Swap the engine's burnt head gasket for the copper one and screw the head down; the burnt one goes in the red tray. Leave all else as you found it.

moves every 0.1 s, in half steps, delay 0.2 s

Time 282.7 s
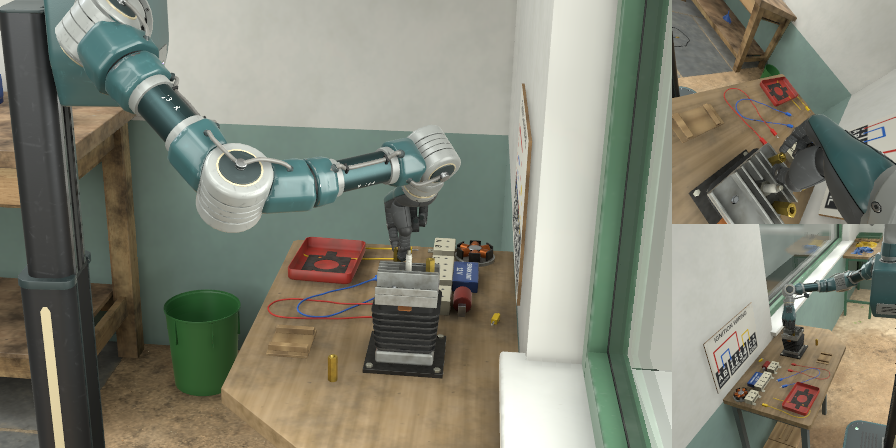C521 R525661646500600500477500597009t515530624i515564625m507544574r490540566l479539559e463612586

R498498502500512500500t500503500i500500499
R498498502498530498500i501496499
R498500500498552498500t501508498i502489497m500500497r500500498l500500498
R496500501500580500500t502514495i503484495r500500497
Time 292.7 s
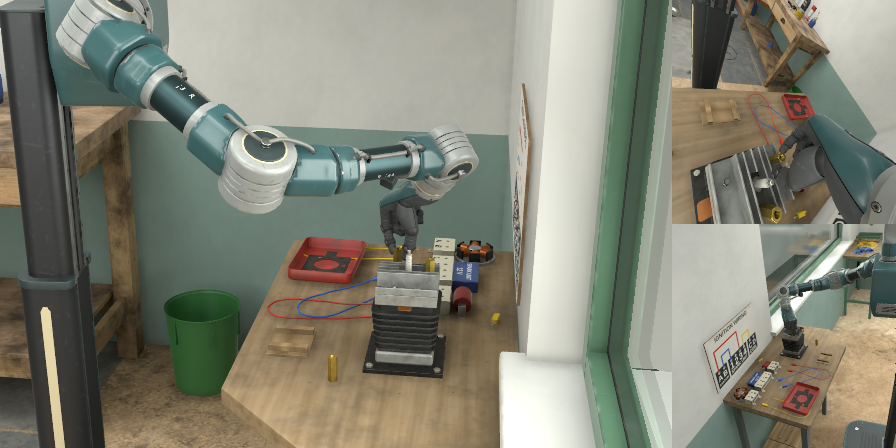C521 R525662647501600500431500572009t514529624i515564626m506543571r490541565l479539558e474606596

R498498498498496500500m500501502
hold
Rt501503500i501496500
Rt501505500i501494500
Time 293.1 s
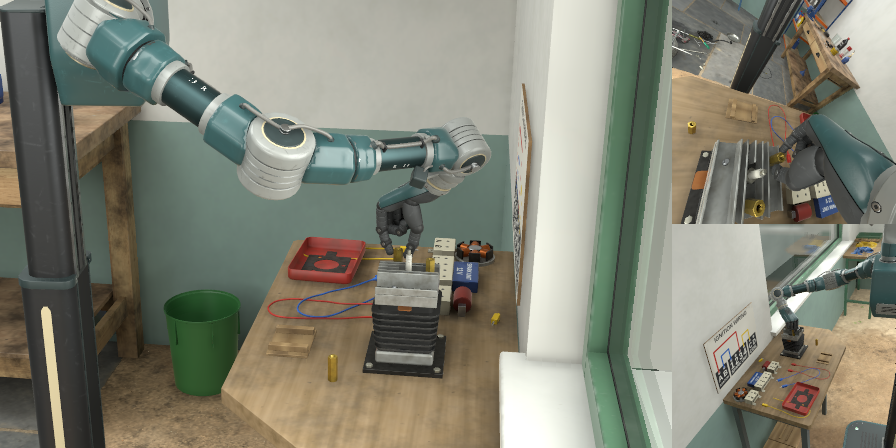C521 R525662646500600500419500558009t514529624i515564626m506543574r490541566l478539559e476605598

R498500502500502500500t500505500
R498500500500506500500t500501500i500497499
R498500500500510500500t500507497i501490496m500500499r500500499l501500499
R498498500500528500500t502514495i503484494m500500497r500500497l501500497
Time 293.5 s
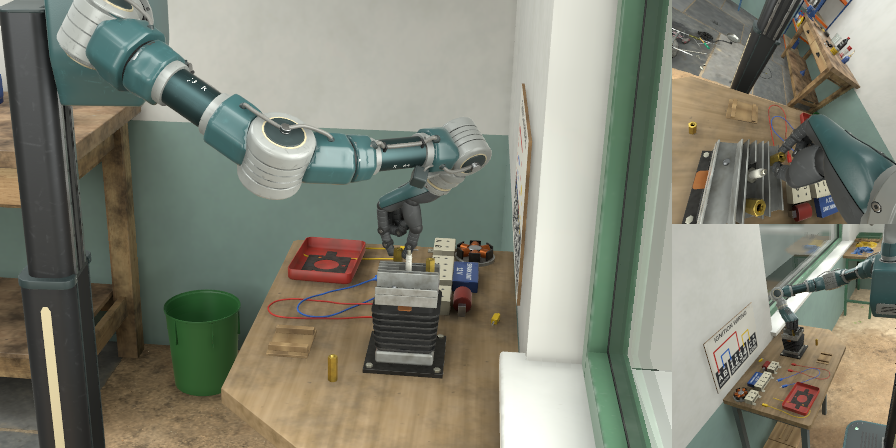C521 R525662647500600500419500559004t515533625i516560626m506544574r490541566l478539560e476605598

R498498500500550500500t503519493i504479492e478506463
R500498500500576500500t503520492i504478491m500500497r500500497l501500497
R498498498498596500500t503521492m500500497r500500497l501501497
R498496498500606500500m500500497
